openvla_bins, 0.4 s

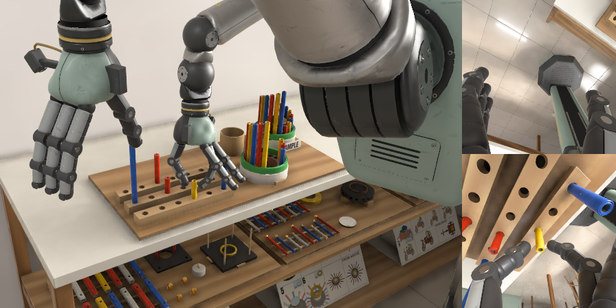R -82 58 1090, -4 97 26, 96 11 -26, 21, tips 0 -20 145, 23 102 130, 0 18 146, -23 99 133. L -175 5 646, -4 89 46, 51 -38 77, 126, tips 0 76 145, 23 -74 147, 0 -74 147, -23 -74 147. Base. Camera 633, 5 -89 -46

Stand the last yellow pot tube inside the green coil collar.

129 128 128 128 128 128 36 128 131 128 128 127 128 128 127 129 128 128 128 128 128 128 128 128 128 255 128 128 128 128 128 128 128 128 128 128 128 128 128 128 128
